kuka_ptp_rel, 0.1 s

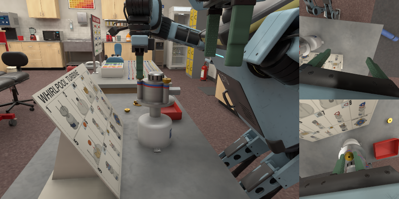R joints 135 -8 -82 74 102 -99 -101, 452 120 251, 0 0 -100, 9 -100 0, 26. L joints 60 121 1 122 130 -100 28, 295 418 348, 0 0 -100, 0 100 0, 110. Torso joints 348. Base. Camera 398 741 375, 3 -95 -32, -100 -4 1

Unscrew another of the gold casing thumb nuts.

R: PTP_REL {A1 -0.02, A2 -0.22, A3 0.04, A4 -0.02, A5 -0.36, A6 -0.27, A7 -11.36}
R: GRIP(16.0)
L: PTP_REL {A1 0.08, A2 -0.04, A3 -0.09, A4 0.04, A5 -0.04, A6 0.00, A7 0.00}
